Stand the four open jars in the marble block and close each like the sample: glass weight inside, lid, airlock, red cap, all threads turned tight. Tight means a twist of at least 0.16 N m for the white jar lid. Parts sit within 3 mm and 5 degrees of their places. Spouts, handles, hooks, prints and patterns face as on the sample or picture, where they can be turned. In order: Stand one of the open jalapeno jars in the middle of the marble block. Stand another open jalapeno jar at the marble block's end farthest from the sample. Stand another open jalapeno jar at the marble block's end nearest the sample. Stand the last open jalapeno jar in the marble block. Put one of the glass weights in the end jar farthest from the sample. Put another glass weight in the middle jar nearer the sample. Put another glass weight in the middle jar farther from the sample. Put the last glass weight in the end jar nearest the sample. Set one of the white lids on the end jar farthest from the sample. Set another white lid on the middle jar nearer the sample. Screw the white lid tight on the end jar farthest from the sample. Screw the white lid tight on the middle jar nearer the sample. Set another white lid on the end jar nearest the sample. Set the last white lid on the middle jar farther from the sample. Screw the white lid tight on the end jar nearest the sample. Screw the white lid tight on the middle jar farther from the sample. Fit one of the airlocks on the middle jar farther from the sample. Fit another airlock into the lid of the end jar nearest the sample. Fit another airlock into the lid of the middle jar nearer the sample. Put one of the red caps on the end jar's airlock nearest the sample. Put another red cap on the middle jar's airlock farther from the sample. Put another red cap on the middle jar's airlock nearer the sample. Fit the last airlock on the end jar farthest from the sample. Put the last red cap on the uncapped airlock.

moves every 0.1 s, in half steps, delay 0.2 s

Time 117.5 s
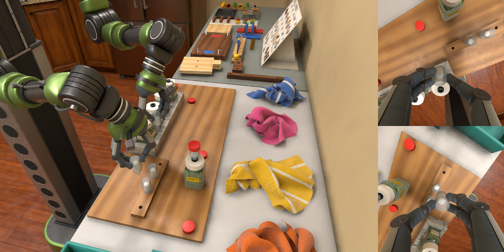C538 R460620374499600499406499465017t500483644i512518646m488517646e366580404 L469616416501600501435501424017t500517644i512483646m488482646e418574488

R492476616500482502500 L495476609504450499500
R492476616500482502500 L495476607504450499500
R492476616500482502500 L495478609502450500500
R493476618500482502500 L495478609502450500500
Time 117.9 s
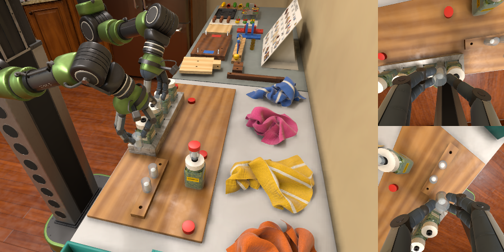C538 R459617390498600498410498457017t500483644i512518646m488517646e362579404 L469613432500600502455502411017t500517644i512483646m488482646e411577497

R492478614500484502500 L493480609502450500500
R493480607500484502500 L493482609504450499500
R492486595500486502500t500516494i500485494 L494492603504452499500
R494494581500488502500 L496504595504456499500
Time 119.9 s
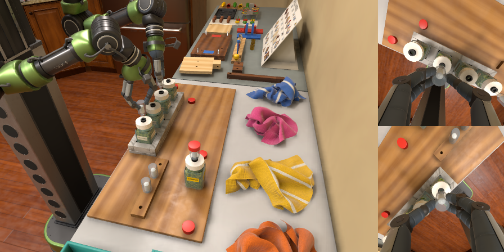C538 R457613424497600497418496442017t500483644i512517646m488517646e362579402 L468613467500600504509504401017t500517644i512483646m488482646e389579512

hold
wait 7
R498502500 L498504498
R496506501t500521491i500481492m500482493 L499508496t500479491i500518493m500519492
R496512501t500523490i500480492m500481492 L499512496498500500500t500478490i500520492m500520491
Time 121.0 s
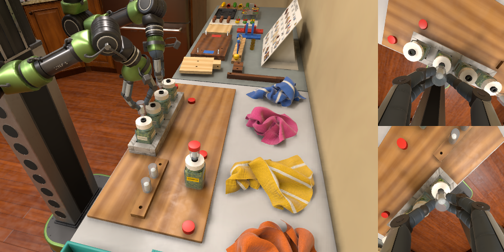C538 R457614423497600497418496442017t500483644i512517646m488517646e362579402 L468613466500600504509504401017t500517644i512483646m488482646e389579512

R496514501 L498514498
R498514500i500480491 L498516500m500520491
R498514500 L496516501
R498516500 L498518500
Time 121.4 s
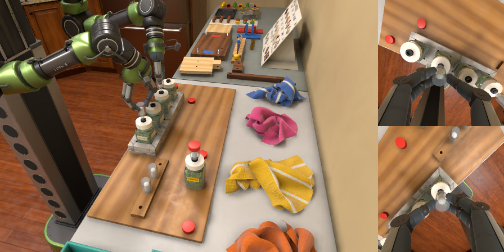C538 R457615424497600497418496442016t500483644i512517646m488517646e361579402 L468615466500600504509504400016t500517644i512484646m488482646e389579513

R498522500 L498522500
R498528500 L498528500
R498532498 L498530500
R498530498 L498528502
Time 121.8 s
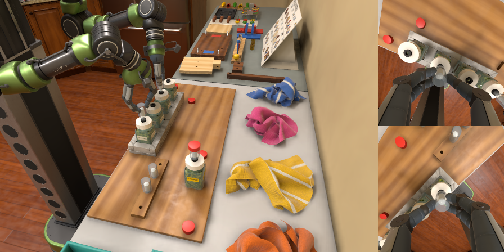C538 R457617424498600497418496442016t500483644i512517645m488516646e361579402 L468617466500600503509503400016t500516644i512484646m488483645e388579513

hold
L498518502
Rt500524488i500481493 Lt500476488m500518493
hold
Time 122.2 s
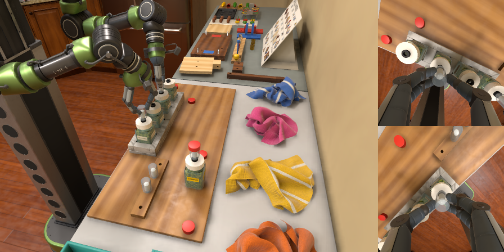C538 R457619424498600497418497442016t500483644i512517645m488516646e361579402 L468619466500600503509503400016t500516644i512484646m488483645e388579513

hold
R498520498 L498518502
R498522498 L498520500
hold
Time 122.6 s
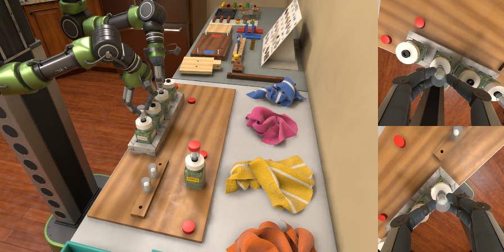C538 R457619424498600497418496442016t500484643i512518645m488517646e361579402 L468619466500600503509503400016t500515644i512483646m488482645e388579513

hold
hold
R498504498500502502500 L498502502500504502500
R498488498500506502500 L496488503500506502500
R498486498 L498486502500506502500
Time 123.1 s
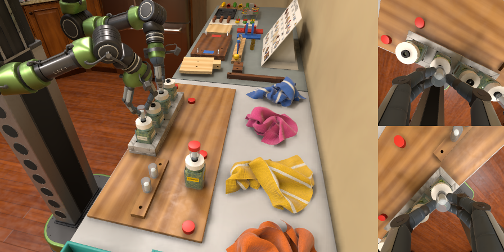C538 R457619424498600497418497442016t500485643i512518645m488517646e361579402 L468619465501600503509503400016t500515643i512483646m488481645e388579513

hold
hold
hold
hold
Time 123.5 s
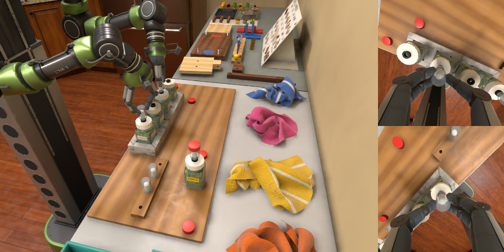C538 R457618423496600497417496444016t500485643i512518646m488517646e361580402 L469618466499600504507504400016t500515643i512483646m488481646e389580513

hold
hold
hold
R498508500 L498510500
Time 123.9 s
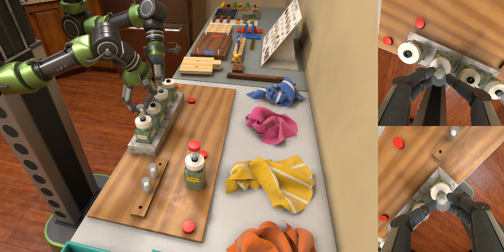C538 R457617424497600497417496444016t500485643i512518646m488517646e361579402 L468617466500600504506504400016t500515643i512483646m488481646e388579513

R498518500t500517493i500484495m500485495 L496518501t500483493i500516494m500515495
R496512501t500506498i500494498m500495498 L496512501t500494498i500505499m500505499
R496500501t500499500i500501500m500501500 L496500501500498500500t500501500i500499500m500499500
R496498501500498500500t500498500i500502500m500502500 L498498500t500502500i500498500m500498500
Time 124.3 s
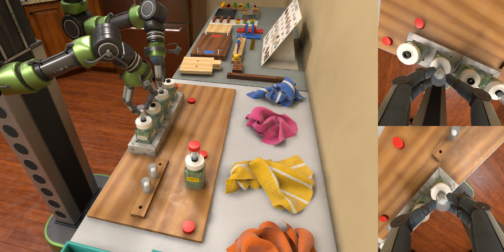C538 R457618424497600497417496445017t500484643i512519646m488518646e360579402 L468619466500600503506503400016t500515644i512483646m488481646e388579513

R498496500t500497500i500503500m500503500 L498496500t500503500i500497500m500497500
R498480500500500500500t500497500i500504500m500504500 L498480500t500503500i500496500m500496500
R498458498500502500500t500494501i500505500m500506500 L496458503500502500500t500506501i500494500m500494500
R498432492500504500500t500494501i500503500 L498432509500500500500t500506501m500497500
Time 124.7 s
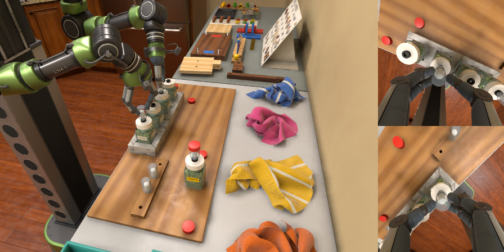C538 R457618424497600497417496444022t500481644i512521646m488520646e360579402 L468619466499600504507504400022t500518644i512480647m488478646e388579513

R500418480500504500500t500496501i500501500m500502500 L499418516500496500500t500507501i500496500m500498500
R502430461500508500500t500498501 L505428534500490500500i500497500m500499501
R506456440500510500500 L507454554500484500500
R510496415500514498500 L512494579500478500500t500502500m500499500
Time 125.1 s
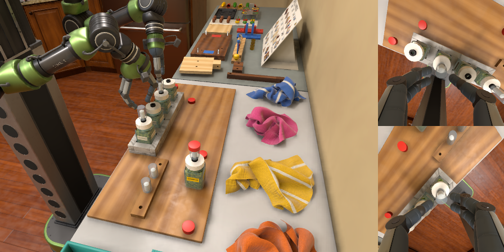C538 R457608422497600498416496446033t500475645i512525646m488525646e364580403 L468608467500600503508503400035t500526645i512474647m488474646e391579512

R512530398500516498500 L511530598498474500500
R512556385502520498500 L514558609498470498500
R513568381502520498500 L514574613500468498500
R513572379500520498500 L515580615500468498500
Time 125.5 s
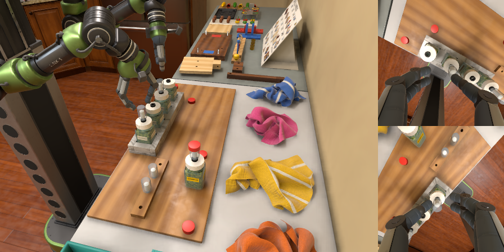C538 R459607408498600498412497452033t500475645i512525646m488525646e363580403 L470607480499600502520502402038t500528645i512473647m488473646e386579511

R513574381500520498500 L515582615500468498500
R514574383499520496500 L517582615500468498500
R512574387499520496500 L517584615500468498500
R509568402499516496500 L515586609500468500500
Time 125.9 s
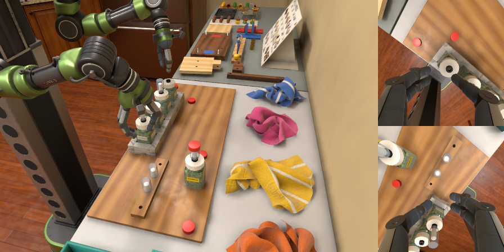C538 R461617391498600500408498461033t500475645i512525646m488525646e364580404 L473618496499600501535501406039t500528645i512472647m488473646e382579509

R506560419500514498500 L512588602500470500500
R505546444 L510586582500476500500
R501536465498506498500 L506580562502484498500
R499522484 L503564536502490498500
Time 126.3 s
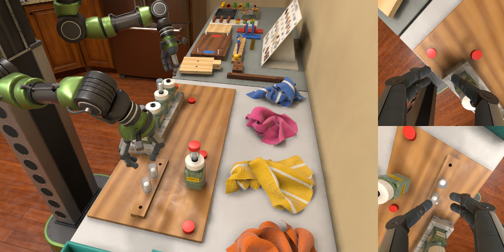C538 R464630373500600500404500471033t500475645i512525646m488525646e369580403 L476634516499600499553500415039t500528645i512472647m488473646e385579506

R499510494 L500546520
L500526508
R498500500500500500500 L498512502
hold
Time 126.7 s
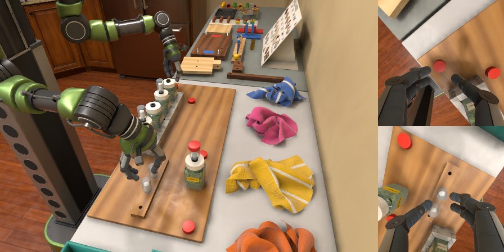C538 R464634370500600500404500473033t500475645i512525646m488525646e369580402 L477644522500600499558500418039t500528645i512472647m488473646e386579506

hold
hold
R498516500
R498532500
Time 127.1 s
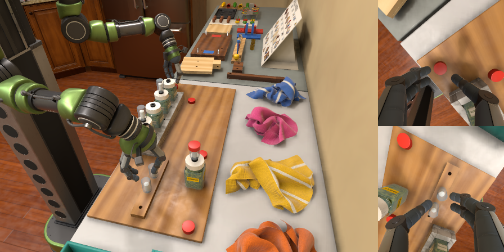C538 R464634370500600500404500473033t500475645i512525646m488525646e369580402 L477645522500600500558500419039t500528645i512472647m488473646e386579506

R498546500
R498546500500502500500t500504500i500496500m500496500
R498540500t500505500
R496530501t500505500i500495500m500495500
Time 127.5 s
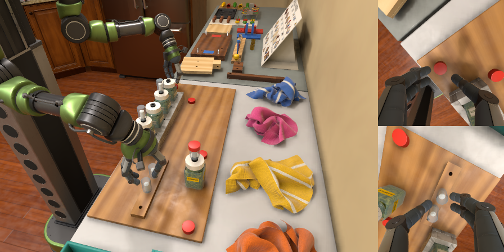C538 R464639370500600500404500473033t500475645i512525646m488525646e369580402 L477645522500600500558500419039t500528645i512472647m488473646e386579506

R498516500t500505500i500495500m500495500
Rt500505500i500496500m500496500
Rt500505500i500495500m500495500
R498500500t500503498i500498499m500498499
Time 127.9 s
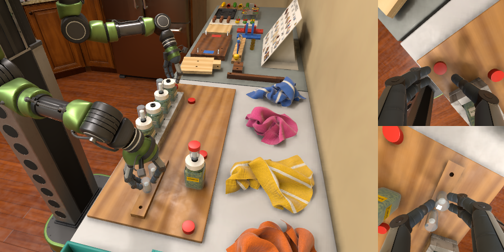C538 R464644370500600500403500474020t500481646i512519647m488519647e369580402 L477645522500600500558500419039t500528645i512472647m488473646e386579506

Rt500510495i500492497m500492497
Rt500517492i500487495m500487495
Rt500518493i500486495m500486495
Ri500485495
R498488500m500486495
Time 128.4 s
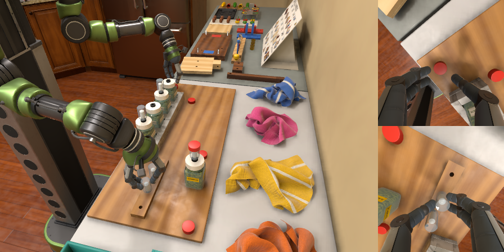C538 R464644370500600500403500474018t500483644i512518646m488518646e369580402 L477645522500600500558500419039t500528645i512472647m488473646e386579506

R498468500
R501438506500498500500t500516493
R505408515500496500500
R511392536500492500500
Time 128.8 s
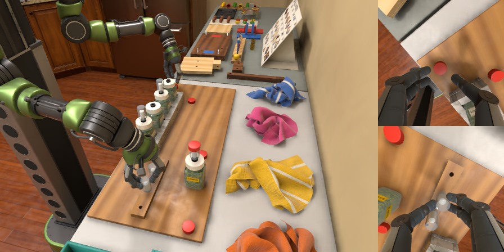C538 R464643370500600500403500474017t500484644i512518646m488518646e369580402 L477645522500600500558500419039t500528645i512472647m488473646e386579506

R521392563500488502500
R530410592500482502500
R537434615500478502500
R534454630500474502500
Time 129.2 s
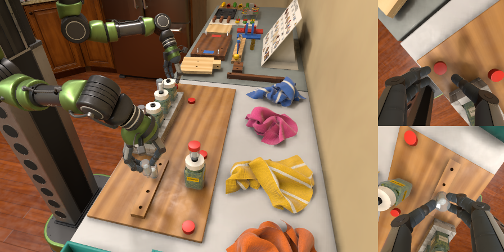C538 R466625376500600499405499469017t500484644i512518646m488518646e370580402 L477645522500600500558500419039t500528645i512472647m488473646e386579506

R527466637500474502500
R517470639500472502500
R506472642500472502500
R493474642500472502500
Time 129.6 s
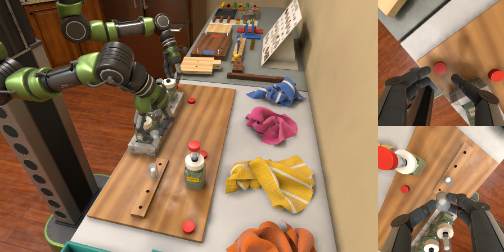C538 R472618394499600499409498458017t500484644i512518646m488518646e373579402 L477645522500600500558500419039t500528645i512472647m488473646e386579506

R479474643500472502500
R468474639500472502500
R459476634500472502500
R455484621500474502500
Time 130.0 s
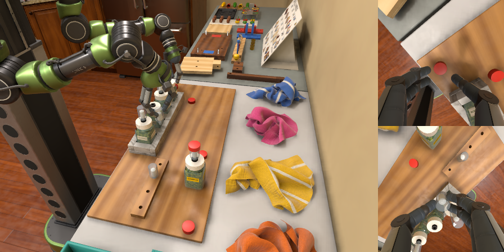C538 R472614417498600498417497444017t500484644i512518646m488518646e375579403 L477645522500600500558500419039t500528645i512472647m488473646e386579506

R455494605500478502500
R463506581500484502500
R474514554502490500500
R485516529502494500500t500515494i500485494
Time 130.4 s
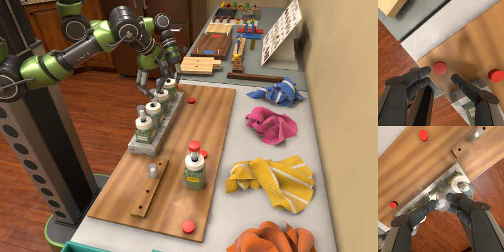C538 R466611438497600496426495432017t500484644i512518646m488518646e375579405 L477645522500600500558500419039t500528645i512472647m488473646e386579506

hold
hold
hold
hold
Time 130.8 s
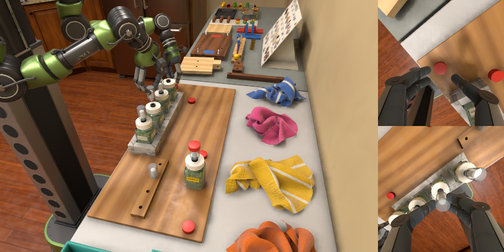C538 R463613445497600497430496429017t500484644i512518646m488518646e374579405 L477645522500600500558500419039t500528645i512472647m488473646e386579506

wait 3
R498504500t500520491i500481492m500481492
R498508500498500500500t500521490i500480491m500480492
R498514502
R498516500i500480491
R498516500
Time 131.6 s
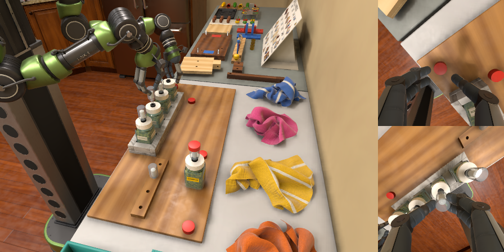C538 R463614445497600497430496429016t500484644i512518646m488517646e374579405 L477645522500600500558500419039t500528645i512472647m488473646e386579506

R496516499
R496518499
R496524499
R496532499
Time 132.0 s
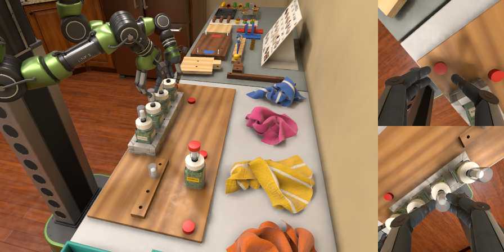C538 R463616446497600496430495429016t500484644i512517646m488517646e374579405 L477645522500600500558500419039t500528645i512472647m488473646e386579506

R498536498500500500500
R495534497
hold
R495522497t500522489i500481494m500482493
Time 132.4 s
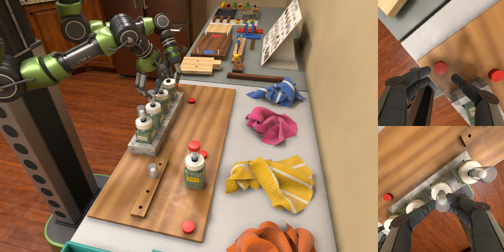C538 R463618446497600496430495429016t500484644i512517645m488517646e373579405 L477645522500600500558500419039t500528645i512472647m488473646e386579506

hold
hold
R496502499500504502500
R495488497500506502500
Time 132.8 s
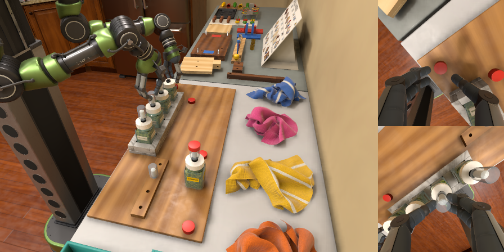C538 R463619446498600497430496429016t500485643i512518645m488518645e373579405 L476645522500600500558500419039t500528645i512472647m488473646e386579506

R496486499
R498488498500504500500
hold
hold
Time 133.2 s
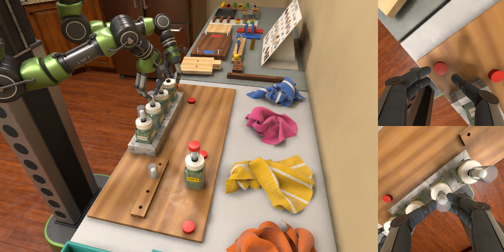C538 R463619445497600496428495431016t500485643i512519646m488518646e373580405 L477646522500600500558500419039t500528645i512472647m488473646e386579506

R496494501
hold
hold
hold
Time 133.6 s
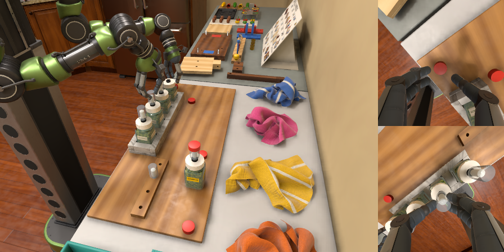C538 R463618445497600496428495431016t500485643i512519646m488518646e373580405 L477645522500600500558500419039t500528645i512472647m488473646e386579506

R498508498
R498518498t500516493i500485494m500485495
R496512499t500506498i500495498m500495498
R496500499500498500500t500499500i500501500m500501500
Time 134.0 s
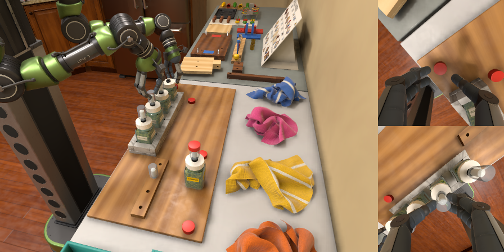C538 R463618446497600496428495431016t500485643i512519646m488518646e373579405 L477645522500600500558500419039t500528645i512472647m488473646e386579506

R496498499t500498500i500502500m500502500
R498496498t500497500i500503500m500503500
R498480498500500500500t500497500i500504500m500504500
R498460498500502500500t500493501i500504500m500505500
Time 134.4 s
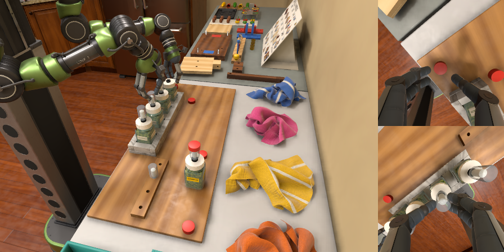C538 R463619445497600496428495431021t500483643i512521646m488520646e373579405 L477645522500600500558500419039t500528645i512472647m488473646e386579506

R503438495m500503500
R510426488t500493501i500504500m500504500
R524438477t500495501
R538462464502502500500i500502500
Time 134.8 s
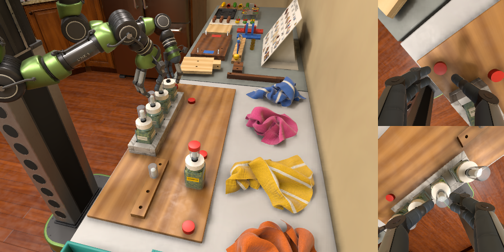C538 R463614445497600496428495431031t500477644i512525646m488525646e374579405 L477645522500600500558500419039t500528645i512472647m488473646e386579506

R553504451t500498501
R564538441502502498500
R570564433502502498500
R574578430502504498500
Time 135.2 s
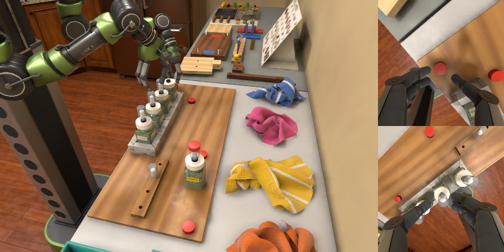C538 R468606441497600497427496432038t500472645i512527647m488527646e379579407 L477645522500600500558500419039t500528645i512472647m488473646e386579506

R575584428502504498500
R575586428502504498500
R577586428
R576586430501504496500
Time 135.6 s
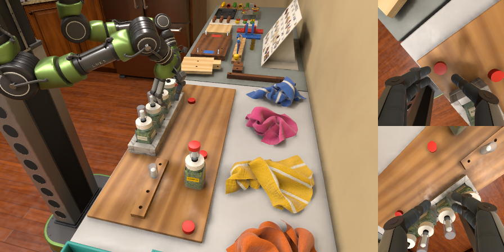C538 R481618430497600498426497433039t500471645i512527647m488527646e385578406 L477645522500600500558500419039t500528645i512472647m488473646e386579506

R574584430
R570580433501504496500
R564570441
R551558451
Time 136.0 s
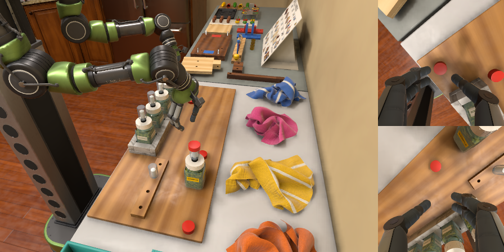C538 R495634417498600499425498434039t500471645i512527647m488527646e398575403 L477645522500600500558500419039t500528645i512472647m488473646e386579506

R537542462
R525528473500502498500
R513516485
hold
